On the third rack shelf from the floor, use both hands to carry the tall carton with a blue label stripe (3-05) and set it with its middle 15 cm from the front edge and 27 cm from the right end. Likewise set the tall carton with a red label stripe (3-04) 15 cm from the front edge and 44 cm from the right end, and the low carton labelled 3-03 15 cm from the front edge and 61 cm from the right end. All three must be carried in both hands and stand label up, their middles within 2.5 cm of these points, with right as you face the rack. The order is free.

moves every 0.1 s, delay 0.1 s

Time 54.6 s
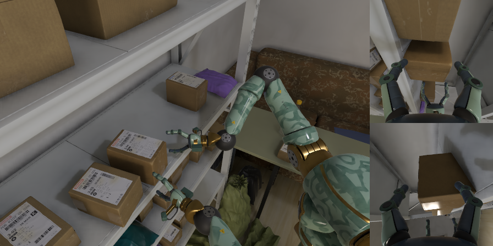C540 R488638390400508503508600497068t500460597i500539597e568605431 L481643354424505564495400502068t500540597i500461597e550635274

hold
R496505498 L492500505
R490511497 L483502512500499500500
R487514497 L479503516
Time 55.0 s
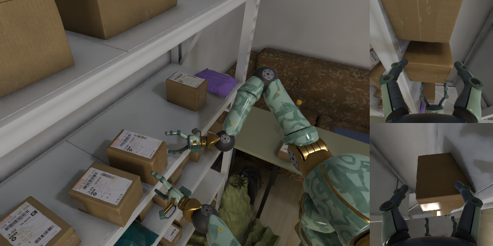C540 R486641390400508503508600497068t500460597i500539597e565606430 L477644356423505564495400502068t500540597i500461597e548636279

R488513496 L481502515
R493507493500499500500 L490500511
R498501491 L500499508
R500499491 L505499506
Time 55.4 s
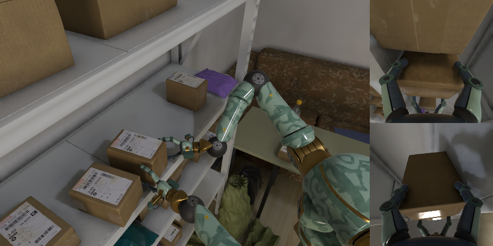C540 R482645388400508502508600497068t500460597i500539597e560607427 L471645362423505564495400502068t500540597i500461597e547637287

R499498492 L506498506
R499493495500500500500 L504494504
R500486495 L505487505
R501478496 L506479505
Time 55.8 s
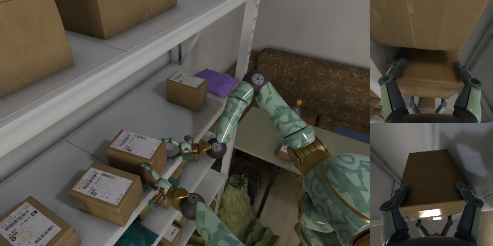C540 R481643387400508503508600496068t500463597i500541596e560606426 L471642362422505563494400502068t500537597i500458596e547635287

R502474496 L507475505t500503499
R502481495t500496499 L506482505t500504499i500503501
Ri500496500 Lt500505499i500504501
Rt500495499 Li500505502
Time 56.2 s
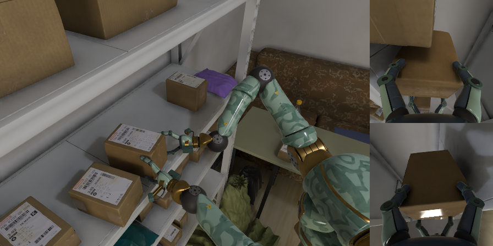C540 R481636387400508503508600496068t500463596i500542596e563603426 L472636362422505562494400502068t500537596i500458596e547629288

Ri500496501 Lt500506499
R501497496i500495501 Li500506502
Rt500496500i500495502
R503497498t500496500i500494502 L507498507500502501500t500505499
R506497502 L510498511500503501500t500504500i500506501
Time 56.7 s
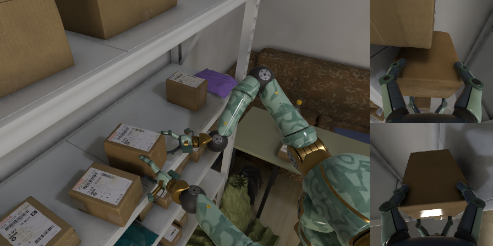C540 R481636387400509503508600496070t500460596i500541596e563603426 L471636362422506563494400502070t500540596i500459597e547629288

R510497508500498501500 L514498517500504501500t500504500
R515497515i500495501 L518498524501506501500t500502500i500505501
R519497520500497501500t500501500i500496501e526509518 L522498530501507500500t500498501i500503501
R522497524 L525498534500507500500
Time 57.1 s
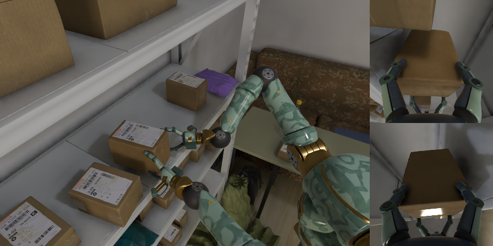C540 R486636393400509502508600496071t500460597i500541596e572606433 L476636369425505566495400502071t500541596i500459597e547629290

R524497526500497501500i500496501 L527498536500508500500t500498500i500503501
R524498526501496501500 L527498536500509501500
R524498526501496501500 L527499536500509501500
R524498526500496500500 L527499537500508501500
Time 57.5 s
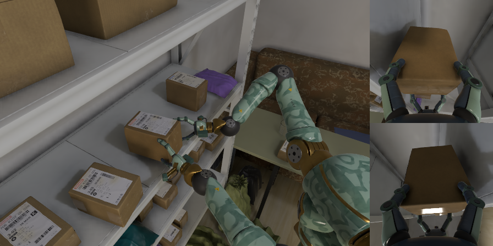C540 R496636406400508499508600496069t500463597i500542596e590608438 L484636382431505573495400502070t500538597i500457597e547629296

R524498527 L528499537500508501500
R524499527500497500500 L528499537500509501500
R524499526500496501500 L528499537500509501500
R524499526 L528499537500509501500
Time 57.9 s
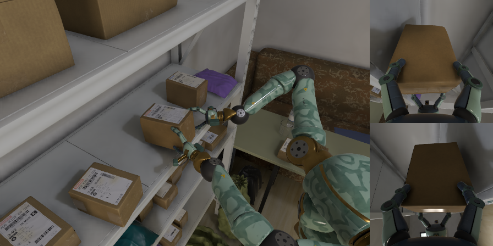C540 R506636419400508496508600495068t500464597i500543596e608611439 L494636395439505579495400502069t500537596i500457597e547629305

R522500525500497500500 L527500535500508501500
R518504520500497500500 L523503529500507501500
R512508512 L518508522499506501500
R505513503 L512513513
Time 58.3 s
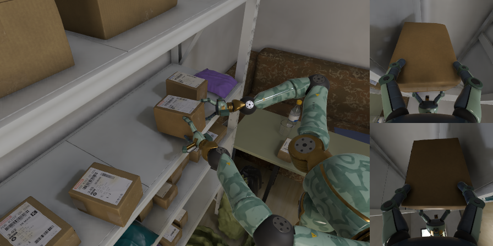C540 R515637430400507493507600495068t500464597i500543596e620622439 L502637407446504584495400502069t500537596i500457596e548631312

R501516496501498500500 L508516506
R499515494 L506515504
R498512494 L506512504
R498507495 L505507505
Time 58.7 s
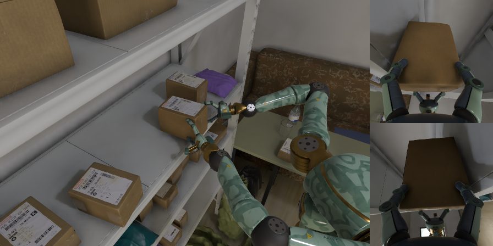C540 R516643431400507493507600496069t500459596i500539597e621628441 L503643408447504584496400503069t500541596i500461597e547637312

hold
hold
R500501498t500504501 L504500502t500496501
R502500501t500503501 L502500498t500497501i500499500
